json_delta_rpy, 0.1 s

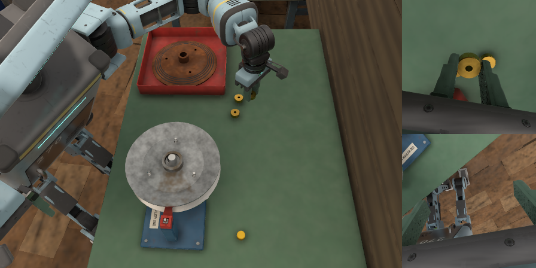R 354 -247 355, 0 0 -100, 0 -100 0, 110. L 486 420 97, 0 0 -100, -25 -97 0, 27. Base. Camera 712 -210 882, -31 45 -84, 87 49 -6

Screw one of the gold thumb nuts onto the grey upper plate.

{"left": {"position": {"x": -6.0, "y": -17.9, "z": 18.2}, "rotation": {"roll": -0.1, "pitch": 0.0, "yaw": 7.9}, "grip": 0.00}}
